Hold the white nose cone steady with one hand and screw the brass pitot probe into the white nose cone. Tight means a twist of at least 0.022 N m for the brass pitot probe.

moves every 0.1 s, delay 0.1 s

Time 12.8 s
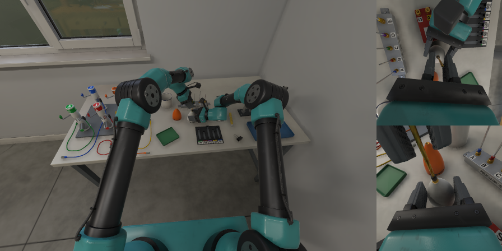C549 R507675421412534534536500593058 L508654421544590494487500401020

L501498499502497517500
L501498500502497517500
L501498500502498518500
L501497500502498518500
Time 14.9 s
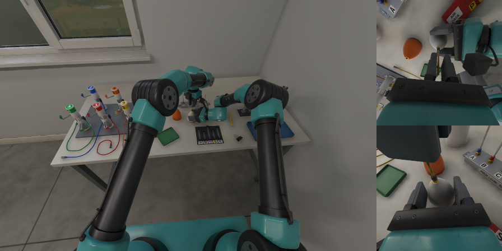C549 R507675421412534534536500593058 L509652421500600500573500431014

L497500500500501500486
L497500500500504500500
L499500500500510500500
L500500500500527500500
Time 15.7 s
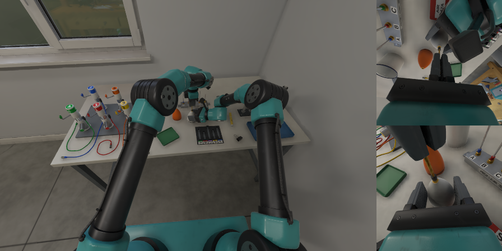C549 R507675421412534534536500593058 L508652421500600500502500400003

L500500500500553500500
L500500500500552500500
L499500500500551500500
L500500500500552500500
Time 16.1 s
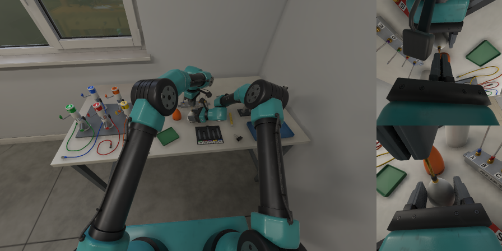C549 R507675421412534534536500593058 L508652421500600500429500429003

L500500500500552501500
L500500500500552501500
L499500500500551500500
L499500500500551500500
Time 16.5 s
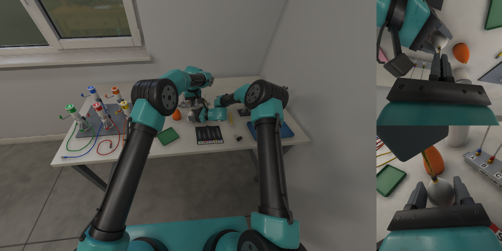C549 R507675421412534534536500593058 L508652421500600500400500501003

L499500500500552501500
L500500500500552501500
L500500500500552501500
L500500500500552500500
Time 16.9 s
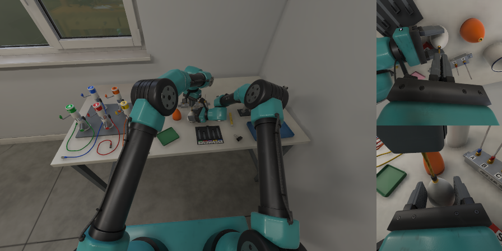C549 R507675421412534534536500593058 L508652421500600500424500565003

L499500500500551500500
L499500500500552501500
L499500500500552501500
L500500500500553500500
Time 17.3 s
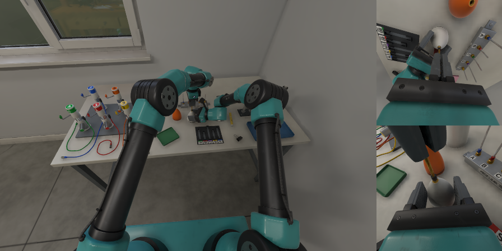C549 R507675421412534534536500593058 L508652421500600500504500600003

L500500500500552500500
L500500500500552501500
L500500500500551500500
L499500500500552500500
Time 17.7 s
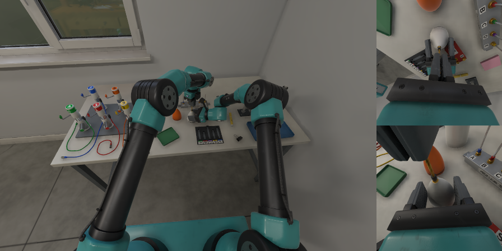C549 R507675421412534534536500593058 L508652421500600500573500568003

L499500500501553500500
L500500500500551500500
L500500500500552501500
L500501500500552501500
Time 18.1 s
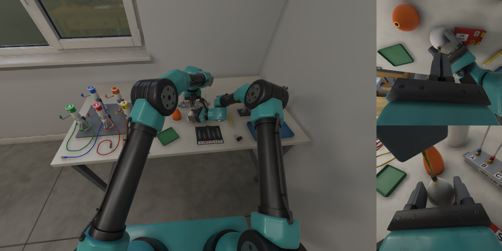C549 R507675421412534534536500593058 L508652421500600500600500494003

L499500500500538500500
L499500500500517500500
hold
hold
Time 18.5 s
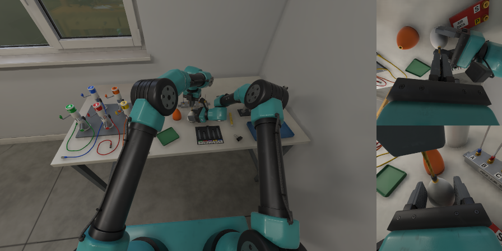C549 R507675421412534534536500593058 L508652421501600500592499461003

L500500500500496501510
L500500500500489501500
L500500500500473500500
L500500500500457500500
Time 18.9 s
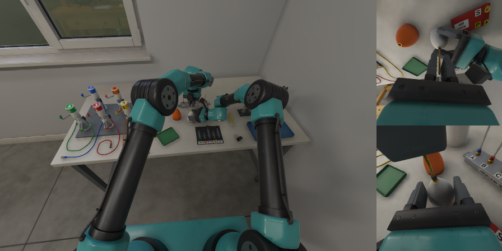C549 R507675421412534534536500593058 L508652421500600500598500480013

L500500500500449500500
L500500500500448500500
L500500500500447500500
L500500500500447500500
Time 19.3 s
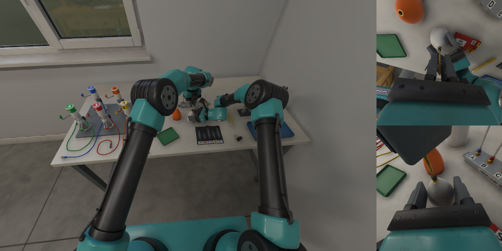C549 R507675421412534534536500593058 L508652421500600500583500555013

L500500500500447500500
L500500500500448500500
L500500500500448500500
L500500500500448500500
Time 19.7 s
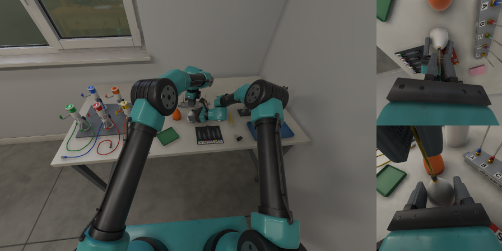C549 R507675421412534534536500593058 L508652421500600500519500598013

L500500500500447500500
L500500500500447500500
L500500500500449500500
L500500500500448500500
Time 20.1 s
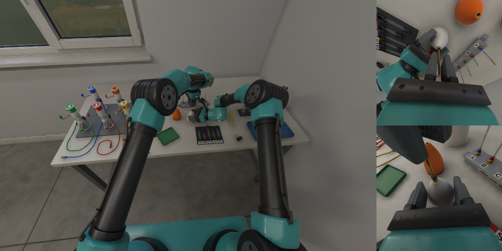C549 R507675421412534534536500593058 L508652421500600500443500582013

L500500500500447500500
L500500500500448500500
L500500500500448499500
L500500500500448499500
